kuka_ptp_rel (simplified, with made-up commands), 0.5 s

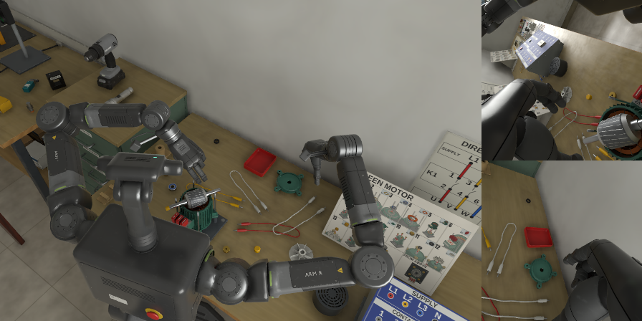R joints 129 69 -101 98 109 -74 -5, 470 -328 351, 0 0 -100, 82 57 0, 70, tips 15 -12 123, 16 101 125, 6 44 74, -10 40 66, -22 39 60. L joints 115 41 -85 116 128 -61 -52, 339 20 323, 27 -17 -95, 52 85 0, 67, tips 15 -6 124, 23 -88 125, 6 -88 125, -10 -40 66, -21 -39 59. Torso joints 263. Base. Camera -330 -319 1225, 64 18 -75, 32 -94 5

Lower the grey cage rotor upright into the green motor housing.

R: PTP_REL {A1 0.08, A2 -0.03, A3 0.04, A4 -0.04, A5 0.03, A6 -0.09, A7 0.01}
L: PTP_REL {A1 -9.72, A2 6.31, A3 0.03, A4 7.73, A5 -5.53, A6 8.12, A7 -17.93}
L: GRIP(66.4)
